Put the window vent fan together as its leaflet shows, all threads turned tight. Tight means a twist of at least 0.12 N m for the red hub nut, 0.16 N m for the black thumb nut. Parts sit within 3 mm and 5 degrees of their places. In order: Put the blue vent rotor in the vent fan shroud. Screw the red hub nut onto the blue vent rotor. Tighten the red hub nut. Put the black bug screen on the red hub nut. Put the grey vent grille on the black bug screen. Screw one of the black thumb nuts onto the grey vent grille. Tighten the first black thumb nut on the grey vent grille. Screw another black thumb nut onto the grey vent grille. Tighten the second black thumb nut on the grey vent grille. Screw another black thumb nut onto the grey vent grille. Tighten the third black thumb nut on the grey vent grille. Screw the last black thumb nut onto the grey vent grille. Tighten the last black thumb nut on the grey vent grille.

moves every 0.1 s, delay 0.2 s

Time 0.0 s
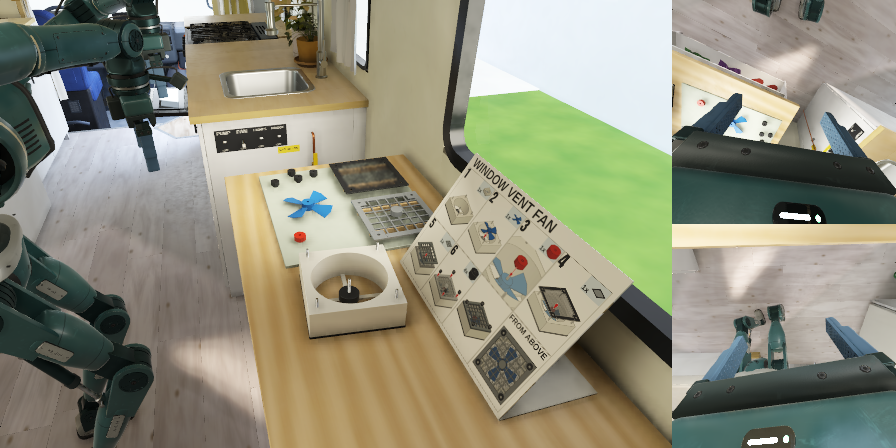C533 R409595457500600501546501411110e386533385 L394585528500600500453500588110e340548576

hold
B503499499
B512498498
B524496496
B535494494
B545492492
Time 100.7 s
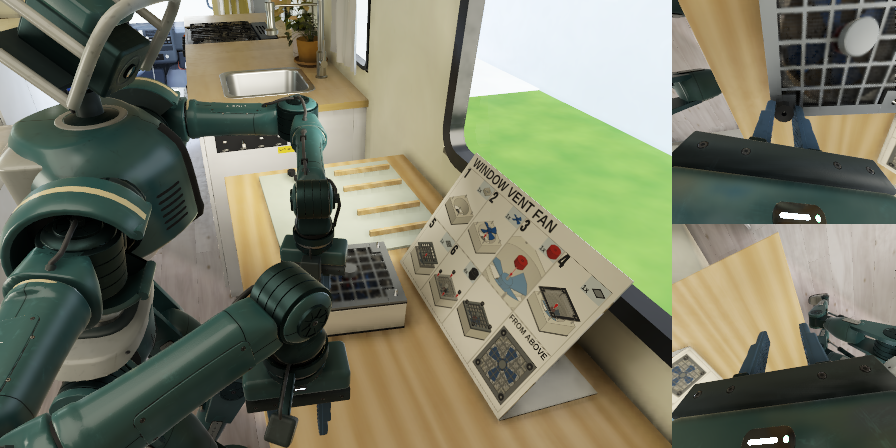C533 R490627334500600503401500485043e431582287 L492646410500600500597500477024e481586484

L501500500500560499500e500497501
L501500500500560499500
L501500500500560499500
L501500500500561500500
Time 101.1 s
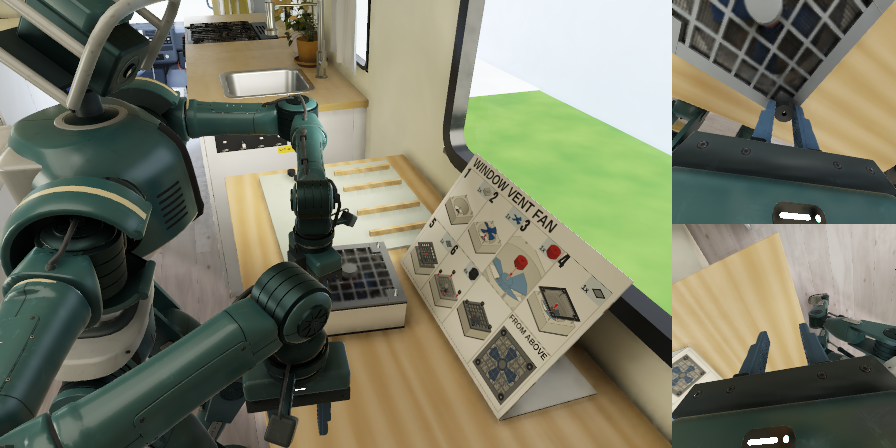C533 R490627334500600503401500485043e431582287 L492646410500600500542500409024e481586484

L501500500500561500500e500497501
L501500500499561500500
L501500500499560500500
L501500500499556500511
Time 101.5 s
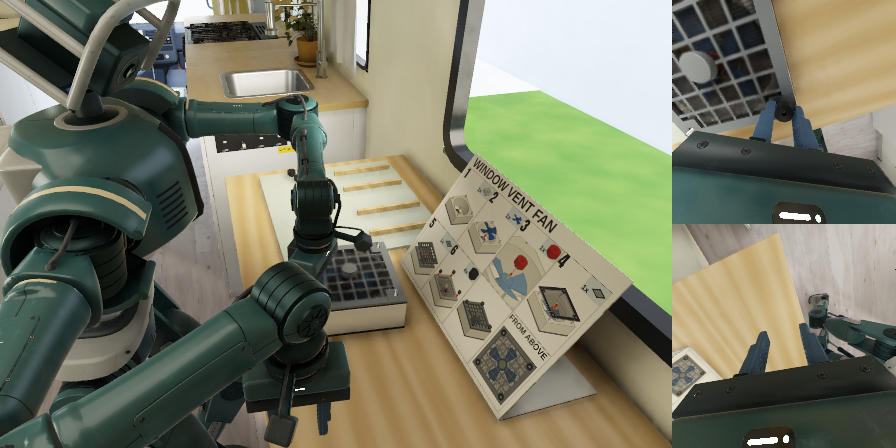C533 R490627334500600503401500485043e431582287 L492646410500600500455500410024e481586484

L501500500499536500500
L500501500500513500500e500497501
hold
L499500499500500500500
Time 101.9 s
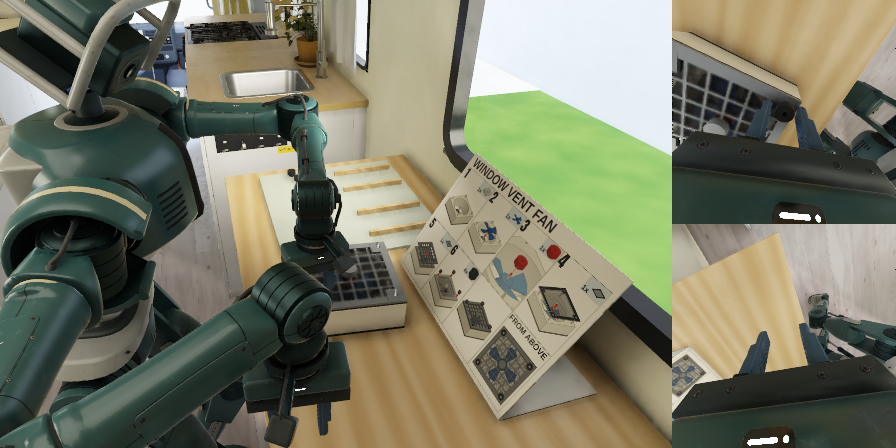C533 R490627334500600503401500485043e431582287 L492646410500600500406500465035e481586484

hold
hold
hold
L500500500500475500500
L500500500500451500500
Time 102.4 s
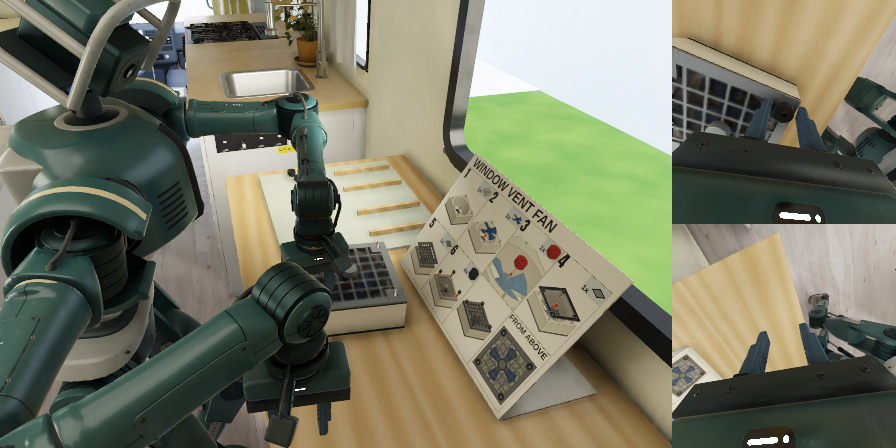C533 R490627334500600503401500485043e431582287 L492646410500600500406500467035e481585484

L500500501500441500500
L500500501500441500500e500498501
L500500500500441500500
L501500500500440500500
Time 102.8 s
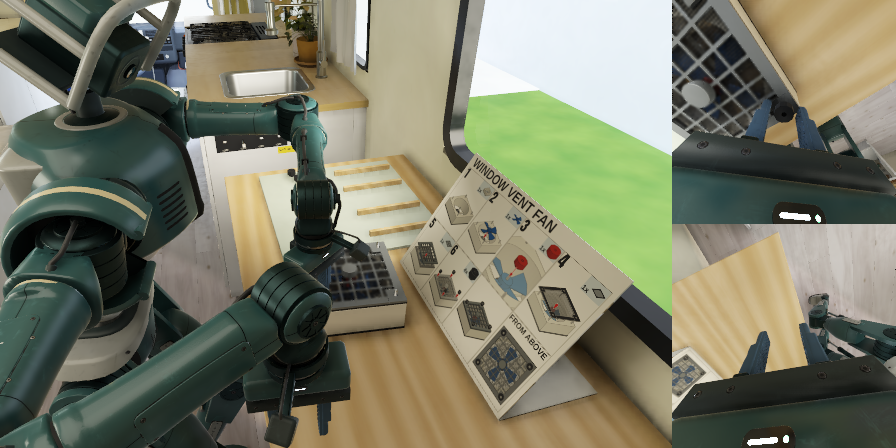C533 R490627334500600503401500485043e431582287 L492646410500600500448500414035e481586484

L501500500500440500500
L500500500500440500500e500498501
L499500500500440500500
L500500500500440500500
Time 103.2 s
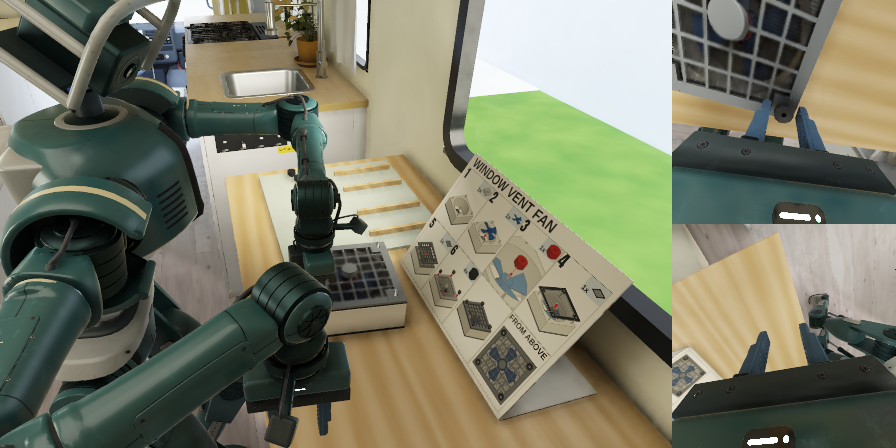C533 R490627334500600503401500485043e431582287 L492646410500600500533500406035e481586484

L500500500500441500500
L500500500500441500500e500500500
L500500500500441500500
L500500500500441500500
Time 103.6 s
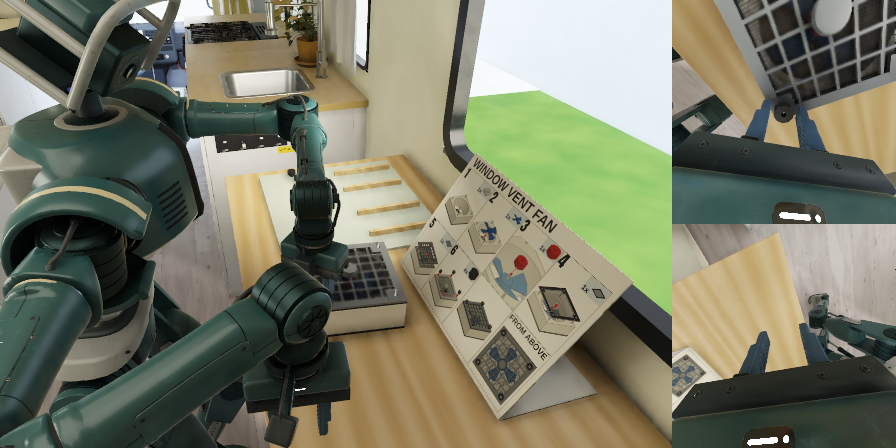C533 R490627334500600503401500485043e431582287 L492646410501600500594499467035e481586484

L500500500499440500500e500499501
L500500500499440500500
L500500500500441500500
L500500500500440501500
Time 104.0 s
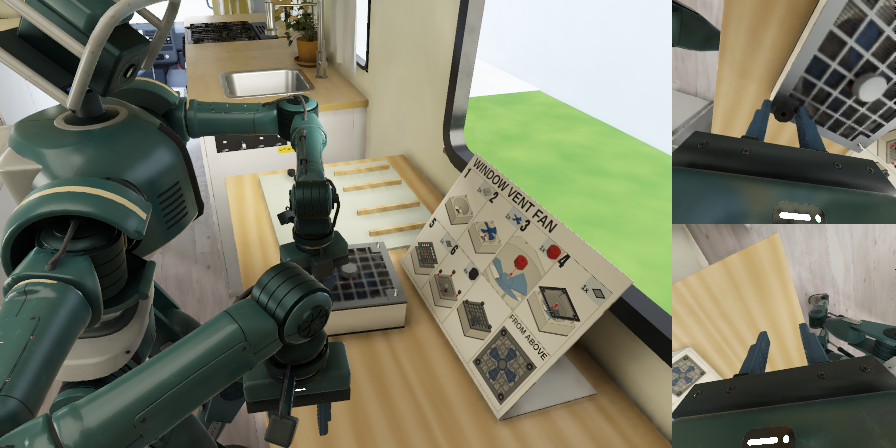C533 R490627334500600503401500485043e431582287 L492646410501600500585499552035e481586484

L500500500500440500500e500500500
L500500500500440500500
L500500500500441500500
L500500500500441500500e500500500
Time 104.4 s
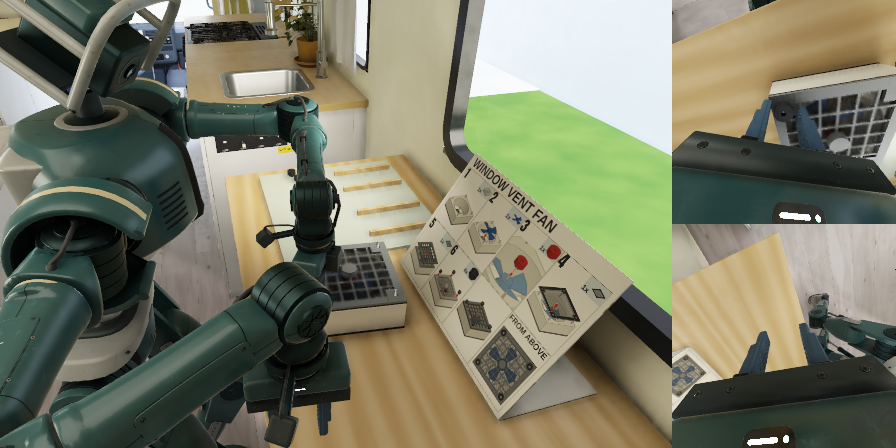C533 R490627334500600503401500485043e431582287 L492646410501600501524499597035e481587484

L500500500499441500500
L500500500499441500500
L500500500500440500500
L500500500500444500483e500500500
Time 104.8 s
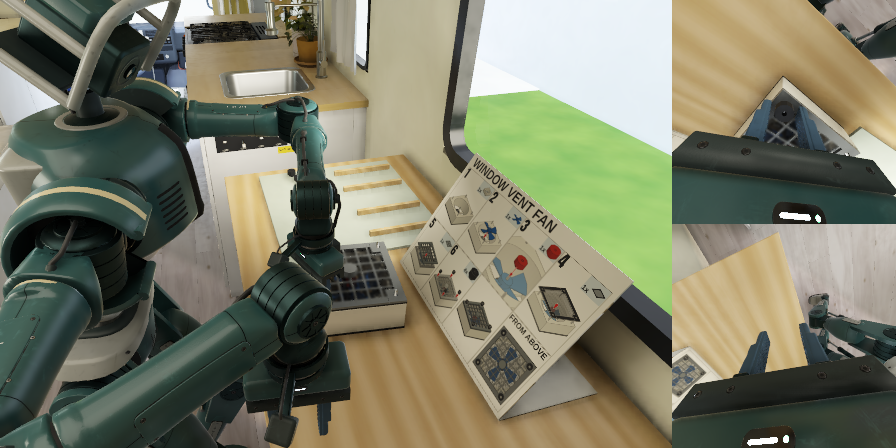C533 R490627334500600503401500485043e431582287 L492646410500600500432500574035e481587484

L500500499500465500500
L500500500
hold
hold
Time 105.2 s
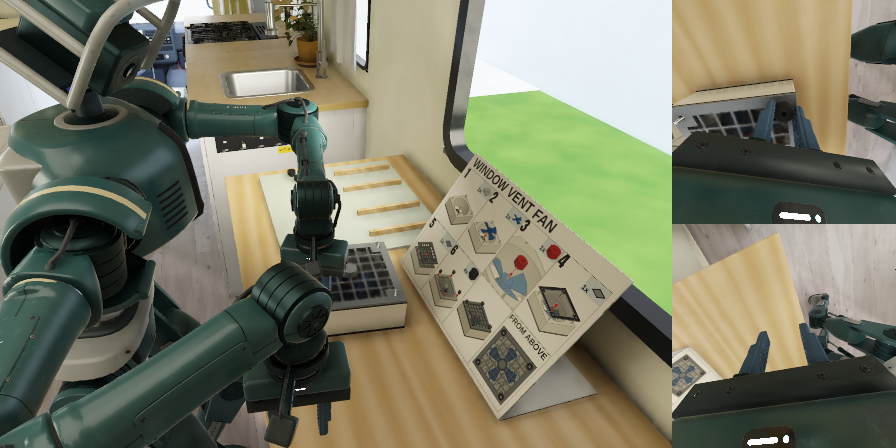C533 R490627334500600503401500485043e431582287 L492646410500600500402500518025e481588484

hold
L500500500500524500490
L500500500500548500500
L500500500500558500500e500498501
L500500500500559500500
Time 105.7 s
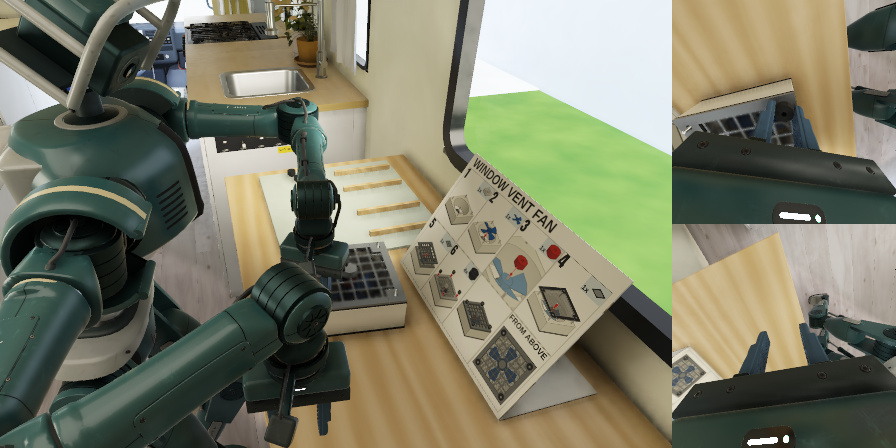C533 R490627334500600503401500485043e431582287 L492646410500600501409500541024e481588484

L500500500500559500500
L500500500500558500500e500496501
L500500500500559500500
L500500500500559500500
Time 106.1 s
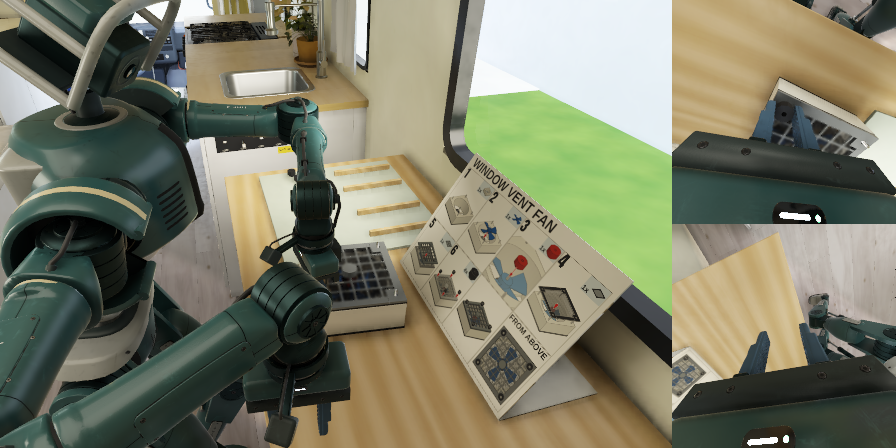C533 R490627334500600503401500485043e431582287 L492646410500600500472500596024e481588484

L500500500500559500500
L500500500500558500500e500497501
L500500500500558500500
L500500500500558500500
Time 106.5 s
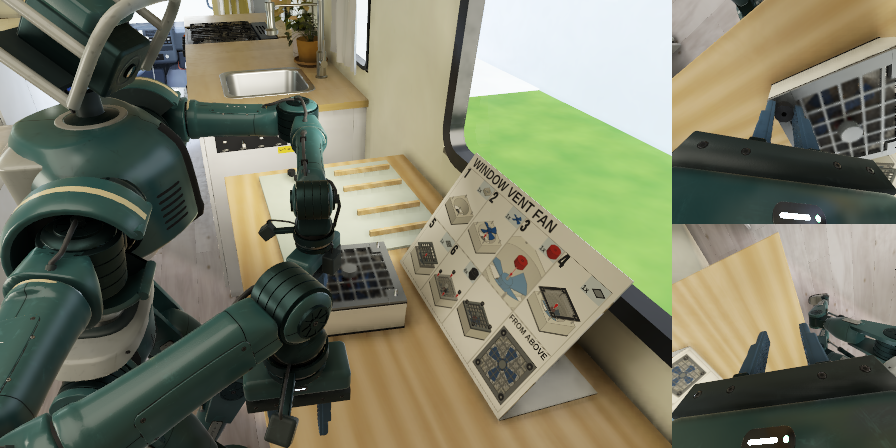C533 R490627334500600503401500485043e431582287 L492646410500600500556500583024e481587484

L500500500500559500500
L500500500500559499500e500497501
L501500500500559499500
L501500500500559500500
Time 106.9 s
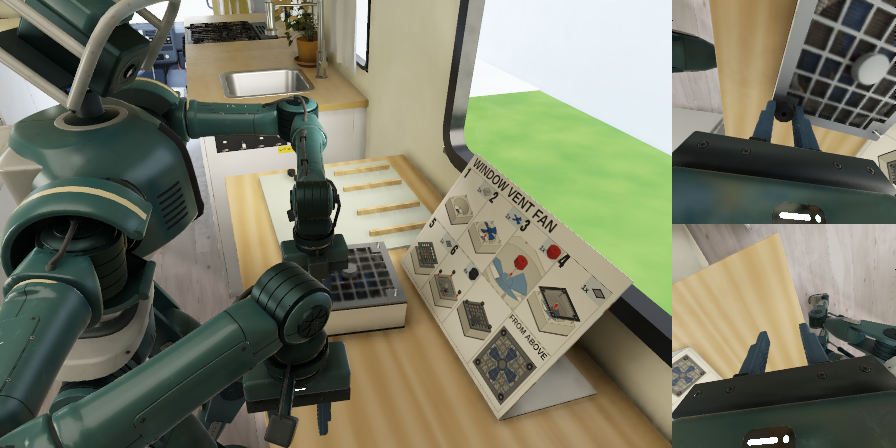C533 R490627334500600503401500485043e431582287 L492646410500600500598500522024e481587484

L501500500500558500500
L501500500500558499500e500496501
L501500500500558499500
L501500500500559499500
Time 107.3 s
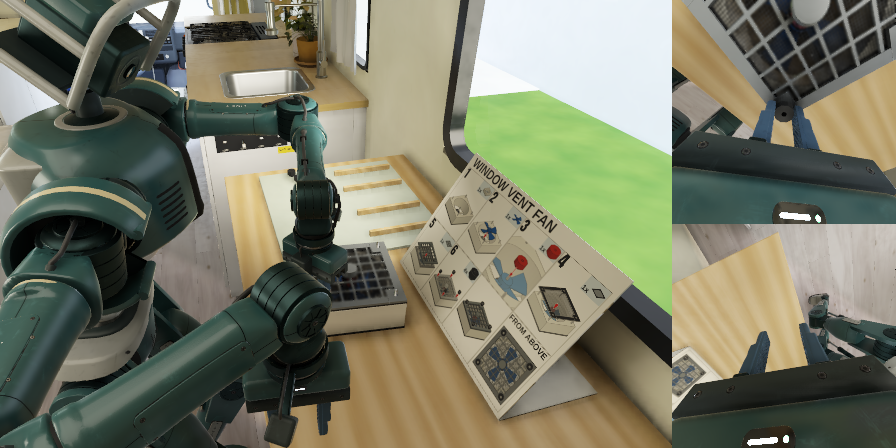C533 R490627334500600503401500485043e431582287 L492646410500600500573500431024e481587484

L501500500500559499500
L501500500500559499500
L501500500500558499500e500497501
L501500500500559500500
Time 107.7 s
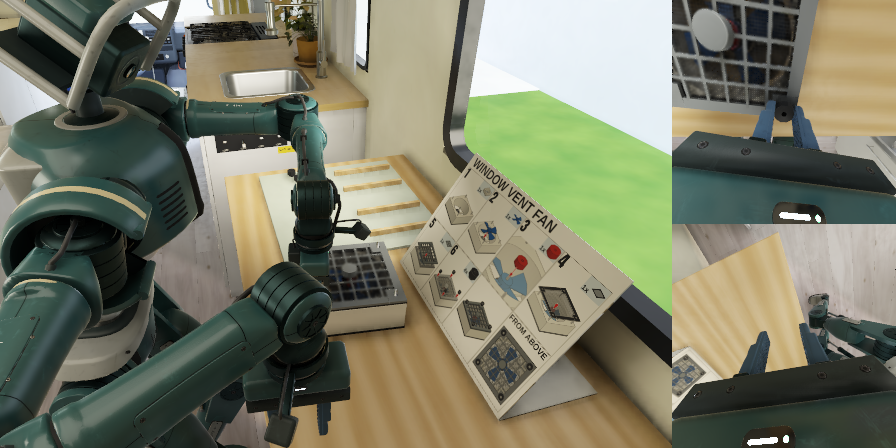C533 R490627334500600503401500485043e431582287 L492646410500600500505500400024e481586484

L501500500500559500500
L501500500500556500500
L501500500500540500500e500497501
L500500500500522500511
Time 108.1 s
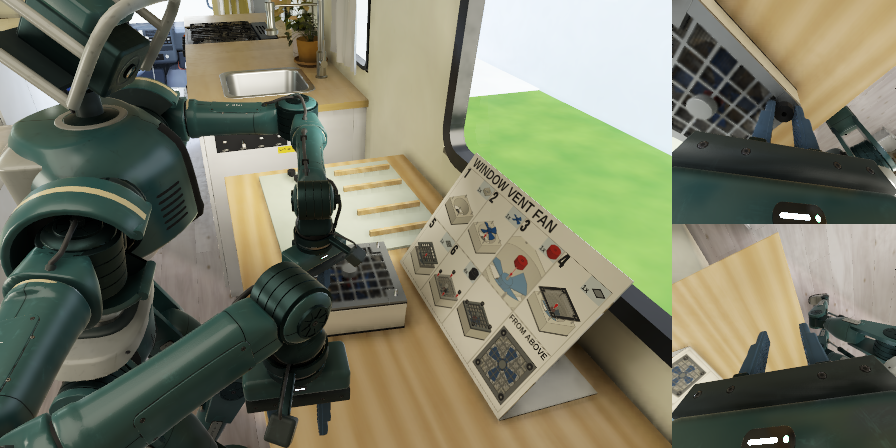C533 R490627334500600503401500485043e431582287 L492646410499600500420500440024e481586484

L500500500500509500500
hold
L500500500
hold
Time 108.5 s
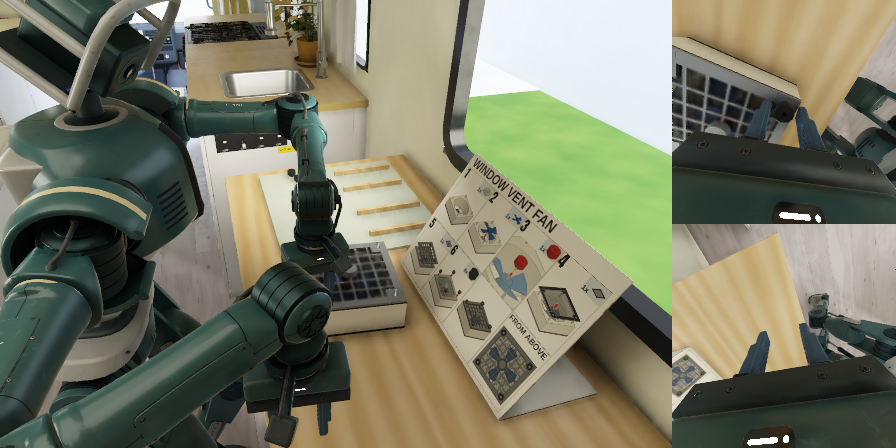C533 R490627334500600503401500485043e431582287 L492646410500600500406500466035e481585484

hold
L500500500500476500500
L500500500500451500500
L500500500500441500500
L500500500500441500500e500498501
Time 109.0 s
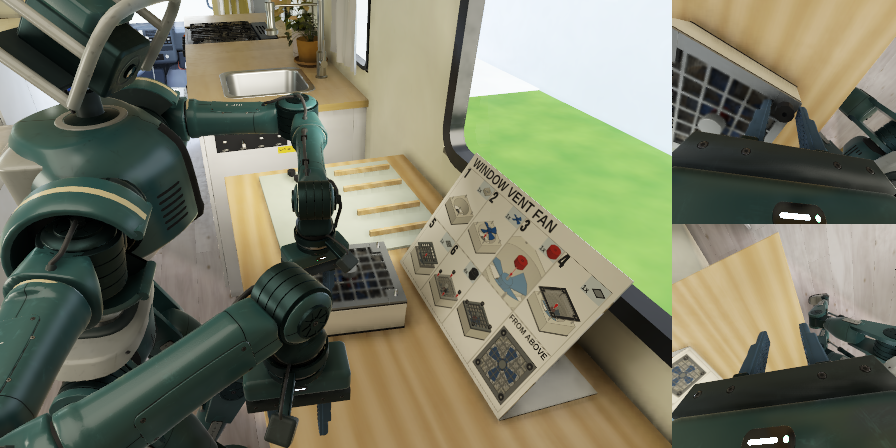C533 R490627334500600503401500485043e431582287 L492646410499600500417500445035e481585484

L500500500500441500500
L500500500500440500500
L500500500500440500500
L500500500500440500500e500498501
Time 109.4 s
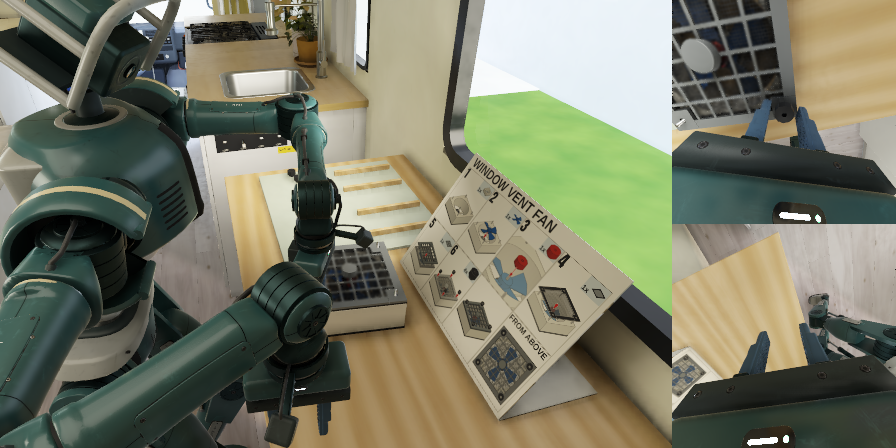C533 R490627334500600503401500485043e431582287 L492646410500600500489500401035e481585484

L500501500500441500500
L500500500500441500500
L500500500500440500500
L500500500500440500500e500500500
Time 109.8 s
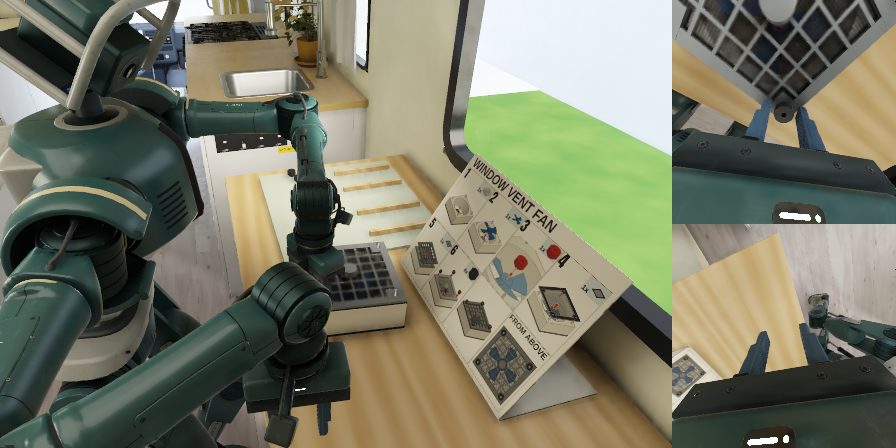C533 R490627334500600503401500485043e431582287 L492646410500600499570499429035e481586484

L500500500500440500500
L500500500500441500500
L500500500500441500500e500500500
L500500500500441500500
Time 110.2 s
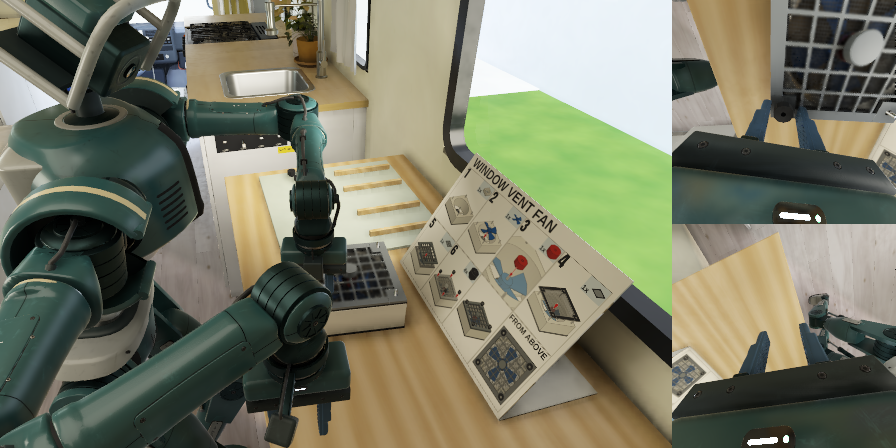C533 R490627334500600503401500485043e431582287 L492646410501600500599499510035e481586484

L500500500500441500500
L500500500499440500500e500501500
L500500500499440500500
L500500500500441500500
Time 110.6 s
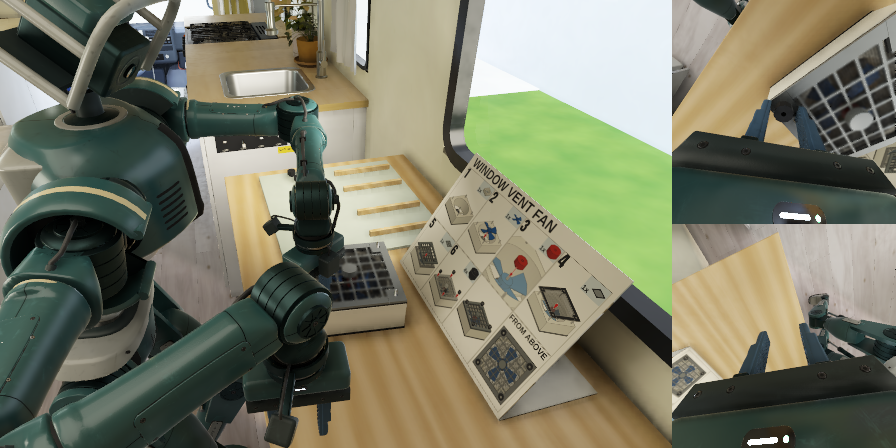C533 R490627334500600503401500485043e431582287 L492646410501600501556499583035e481587484

L500500500500441501500e500500500
L500500500499440500500
L500500500500440500500
L499500500500441500500
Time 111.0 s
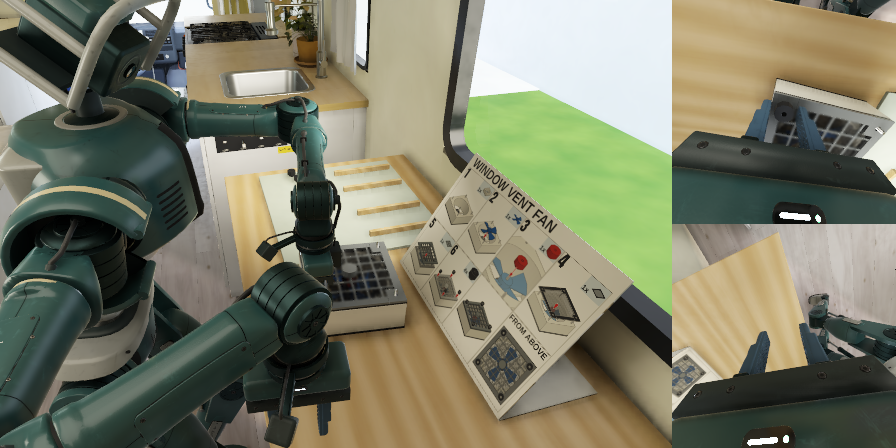C533 R490627334500600503401500485043e431582287 L492646410500600501482499598035e481587484

L500500500500441500500e500500500
L500500500500445500485
L500500500500465500500
L500500500500487500500
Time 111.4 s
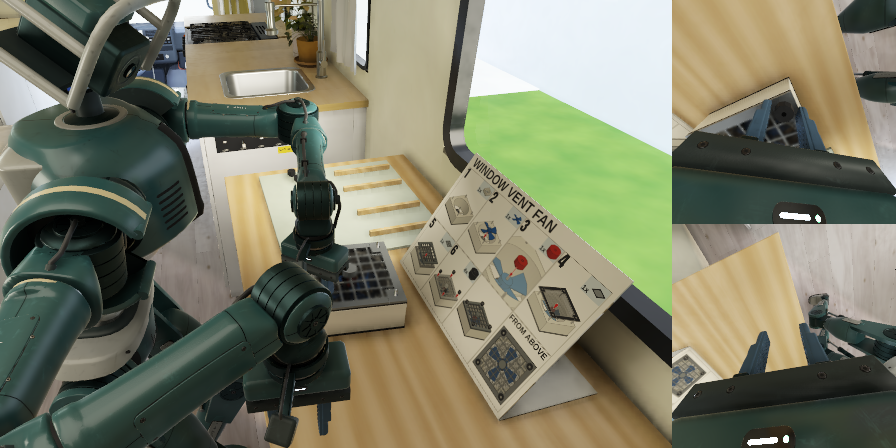C533 R490627334500600503401500485043e431582287 L492646410500600501408500539035e481588484

hold
hold
L500500500500500500493
hold
L500500500500500500504
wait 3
L500500500500524500500
L500500500500547500500
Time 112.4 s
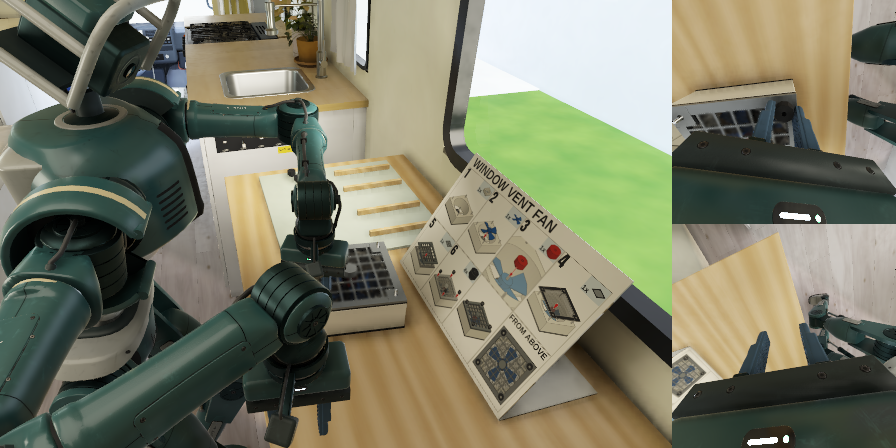C533 R490627334500600503401500485043e431582287 L492646410500600501402500518025e481588484

L500500500500556500500e500497501
L500500500500557500500
L500500500500557500500
L500500500500557500500e500498501
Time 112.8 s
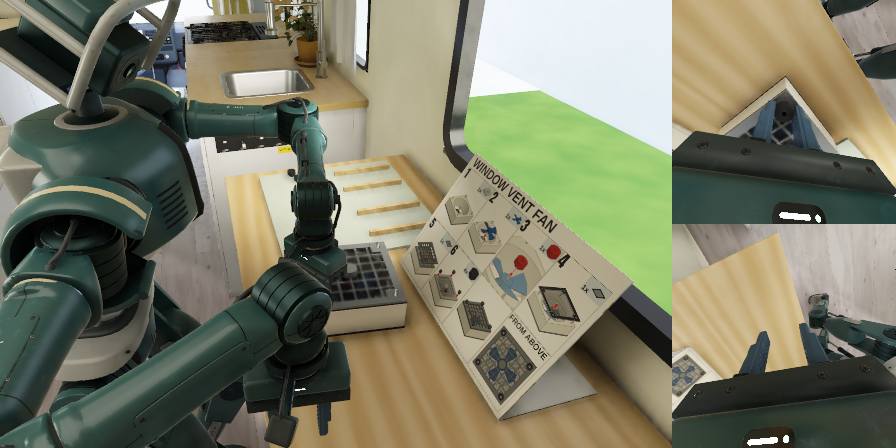C533 R490627334500600503401500485043e431582287 L492646410500600501426499567025e481588484

L500500500500558500500
L500500500500558500500
L500500500500557500500e500497501
L500500500500557500500
